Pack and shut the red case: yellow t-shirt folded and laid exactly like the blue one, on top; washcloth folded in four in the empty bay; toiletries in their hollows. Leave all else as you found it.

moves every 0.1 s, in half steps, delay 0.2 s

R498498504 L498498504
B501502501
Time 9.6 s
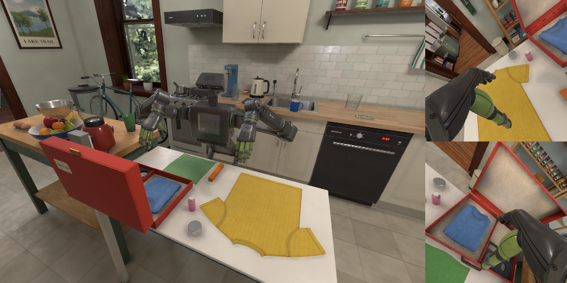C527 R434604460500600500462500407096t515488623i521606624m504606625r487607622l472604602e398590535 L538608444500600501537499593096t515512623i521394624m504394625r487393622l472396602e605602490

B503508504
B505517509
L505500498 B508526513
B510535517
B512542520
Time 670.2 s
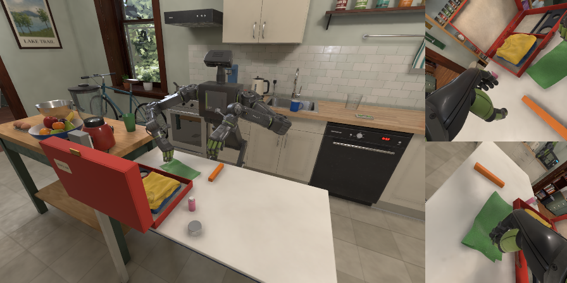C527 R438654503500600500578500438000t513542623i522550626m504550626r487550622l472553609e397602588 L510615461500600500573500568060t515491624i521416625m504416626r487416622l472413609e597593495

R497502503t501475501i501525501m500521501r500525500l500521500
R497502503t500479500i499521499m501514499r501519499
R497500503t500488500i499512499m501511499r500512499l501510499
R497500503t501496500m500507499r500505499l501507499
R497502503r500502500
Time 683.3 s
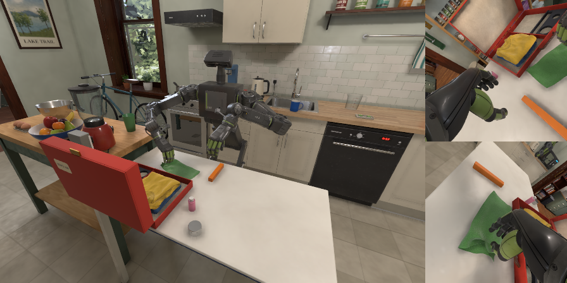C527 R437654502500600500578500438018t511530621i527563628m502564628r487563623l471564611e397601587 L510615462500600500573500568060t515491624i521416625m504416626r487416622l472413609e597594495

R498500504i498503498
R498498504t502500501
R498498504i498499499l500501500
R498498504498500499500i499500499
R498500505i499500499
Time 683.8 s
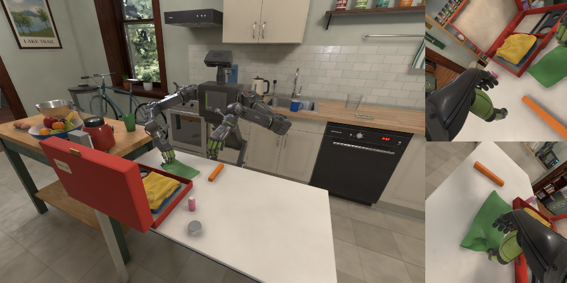C527 R436655503500600500578500438052t512513623i523580627m504580626r487580622l473582609e397601588 L510615461500600500573500568060t515491624i521416625m504416626r487416622l472413609e597594495

Rm500500499
R498498504t501501501
R498498504t502501501i499500499
R498500505i499500500
R498500505
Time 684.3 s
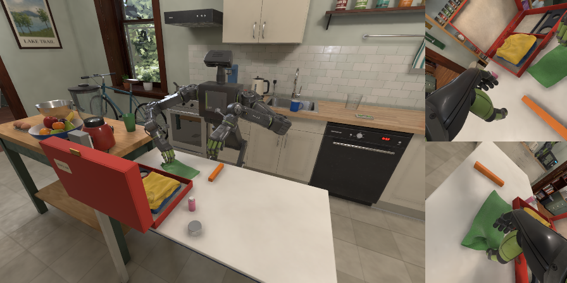C527 R436655503501600499578499438052t514513623i522580626m504580625r487581622l473582609e397602589 L510615462500600500573500568060t515491624i521416625m504416626r487416622l472413609e597594495

R498498505
hold
R498498504
R498500504
R498500505501500498500
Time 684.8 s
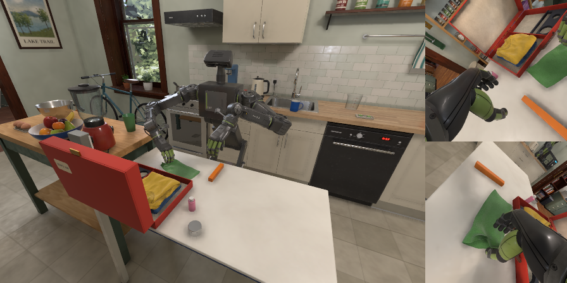C527 R435655504500600499578499438051t515514624i521580626m504580625r487581622l473582609e396602590 L510615462500600500573500568060t515491624i521416625m504416626r487416622l472413609e597594495

hold
hold
hold
R501506503
R501514503
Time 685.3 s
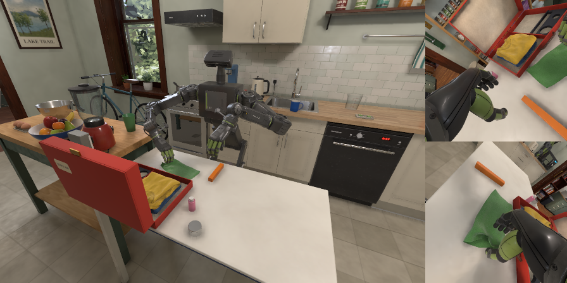C527 R434655505501600499578498438051t515514624i521580626m504580625r487581622l473582609e396602591 L510615462500600500573500568060t515491624i521416625m504416626r487416622l472413609e597594495

R499518502
R500518500
R499518502
R501518503
R501512503
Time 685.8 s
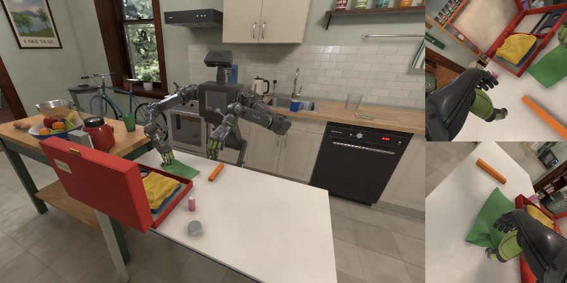C527 R434660505501600499578499438051t515514624i521580626m504580625r487581622l473582609e397603590 L510615462500600500573500568060t515491624i521416625m504416626r487416622l472413609e597594495

R502508501
R500504500
R499504502
hold
R501502503t499500500
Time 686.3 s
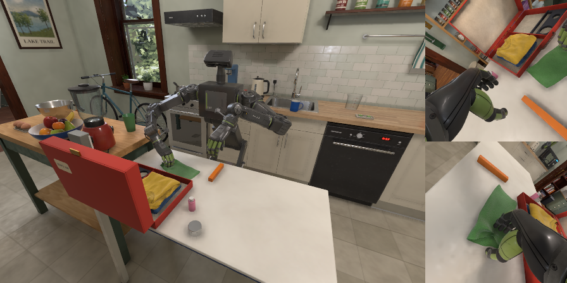C527 R434663505501600499578498438051t516514624i521580626m504580625r487581622l473582609e397605590 L510615462500600500573500568060t515491624i521416625m504416626r487416622l472413609e597594495

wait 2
Rt499512500i500488499m500488500r500488500l500488500
Ri500488500
Rt500512500i500488500m500488500r500488500l500489500
Rt500510500i500495500m500495500
Rt500503500i500495500m500495500r500495500l500496500
Rt500504500l500497500
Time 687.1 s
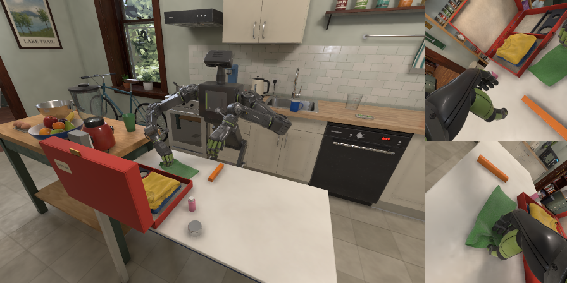C527 R434663505501600499578499438030t515523624i521569626m504568625r487569622l472570609e398605590 L510615462500600500573500568060t515491624i521416625m504416626r487416622l472413609e597594495

Rt501508498i500495499r500494500l500494500
Rt502524492i499488496m501494498r500495500l500494500
R504502502t504533486i499482493m501491496r500495500l500495500
R504502500t502521492i500488496m500494498
R505500498t501509497i500493498m500498499r500498500l500498500
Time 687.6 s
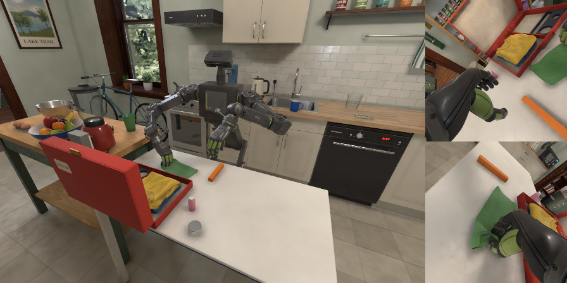C527 R435663505501600499578499438011t516535622i521560624m504562625r487561622l472563609e398605590 L510615461500600500573500568060t515491624i521416625m504416626r487416622l472413609e597594495

R505500498t500504499i500495499m500499500r500498500
R507500499t500500501i500496499m500499500r500497500l500498500
R507500499t500498501i500497500m500499501l500498500
R505500498t500497502i500498500m500500501
R505500498t500497501i500499500r500498500l500498500
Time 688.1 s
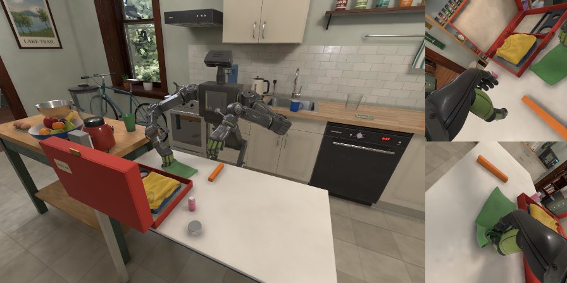C527 R436663504501600499578498438002t516542621i521558624m504559624r487557622l472559609e398606589 L510615462500600500573500568060t515491624i521416625m504416626r487416622l472413609e597594495

R505502498t499497501
R505502498i500501501
R505500498t500498501
R505500498t500498501
Rl501499500
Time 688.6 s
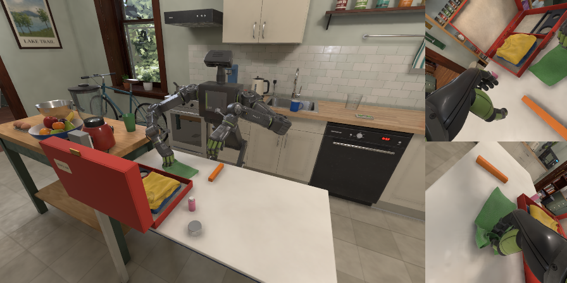C527 R437663503501600499578498438005t515537623i521556624m504558624r487554622l472556609e399606588 L510615462500600500573500568060t515491624i521416625m504416626r487416622l472413609e597594495

R502502501r500499500
hold
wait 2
R498500504493498495500t500499500
R495498507490500489500t501509498i500496499m500497500
R498498505489500486500t503524490i499488495m500493497
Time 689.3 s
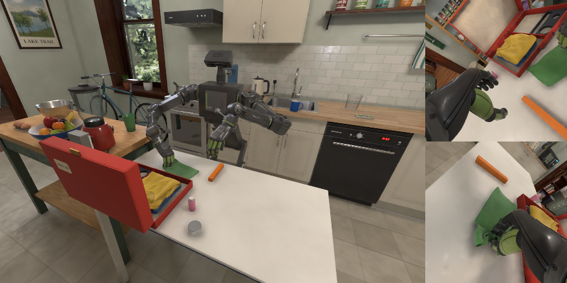C527 R438663502501600499578498438007t515535624i521556625m504559625r487553622l473555609e399606587 L510615462500600500573500568060t515491624i521416625m504416626r487416622l472413609e597594495

R499498502487500485500t505536481i499481491m500489496
R502498501489500486500t505537478i499479490m501489495r500499500l500499500
R502498501492500488500l500498500
R503496499492500492500i494478489m501489495r500498500
R503498499495500496500t507534479i499476488l500498500
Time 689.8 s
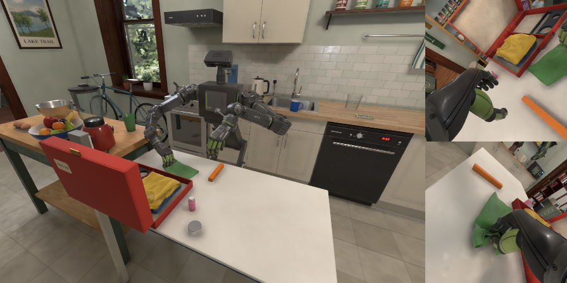C527 R438663502513599489577483439000t516543622i525555625m504555624r487553622l473555609e399610593 L509615462500600500573500568060t515491624i521416625m504416626r487416622l472413609e597594495

R500498500i499475488r500498500
hold
Rm500488495l500499500
hold
Ri499474488r500499500l500499500
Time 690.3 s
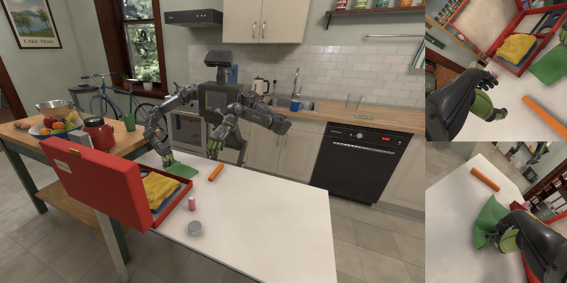C527 R438663502517597486577478440000t514544621i521557625m504555624r487551622l473553609e399611594 L510615461500600500573500568060t515491624i521416625m504416626r487416622l472413609e597594495

Rt508535478m502488494
Rl500499500
Ri499474487m502487494r500499500
Rt508536478
Rl500499500
Ri498473487m504488494r501499499
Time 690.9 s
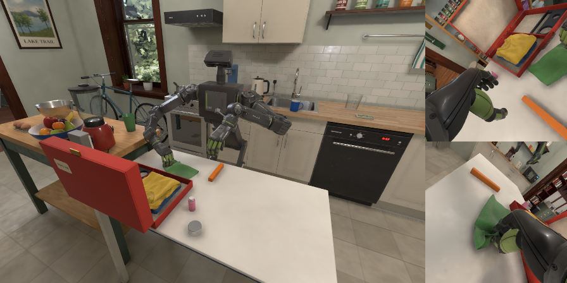C527 R438663502517598486577478440000t513544622i521556626m501554625r487549622l472551609e399611594 L510615462500600500573500568060t515491624i521416625m504416626r487416622l472413609e597594495

R502494501t508536477e497492497
R502490501r500499500
R502488501
R501490503502500501500
R501490503
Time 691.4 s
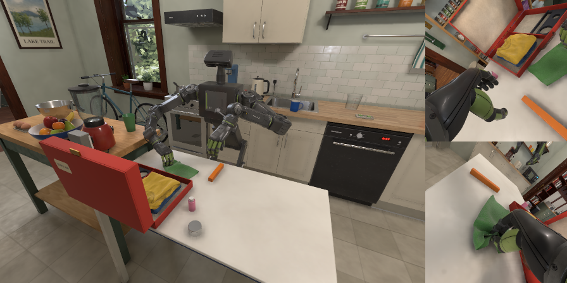C527 R438662502517598486577478440000t515544622i522556626m504554625r487548622l472550609e399610594 L510615461500600500573500568060t515491624i521416625m504416626r487416622l472413609e597594495

R501490503501500503500
R502486501501500503500
R503484499503500503500
R504482500503500503500
R504482500503500503500
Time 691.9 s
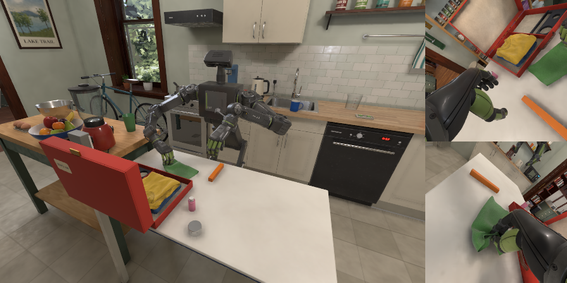C527 R438659502515598488577480439000t515544622i522556626m504554625r487548622l472550609e398608593 L510615462500600500573500568060t515491624i521416625m504416626r487416622l472413609e597594495

R502484501503500503500
R504484502503500503500
R504484500503500503500
R503484499503500503500
R502490501501500503500
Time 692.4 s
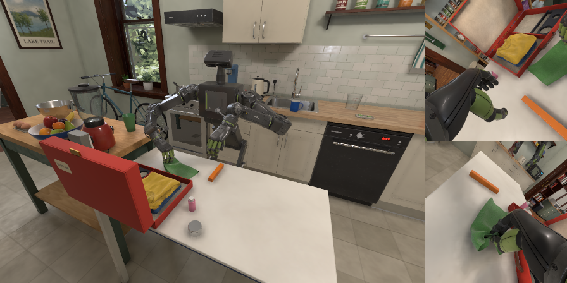C527 R439655501512599491577485439000t515544622i522556626m504554625r487548622l472550609e397606591 L510615462500600500573500568060t515491624i521416625m504416626r487416622l472413609e597594495

hold
hold
R502490501502500501500
R507484499503500503500
R510480498502500505500
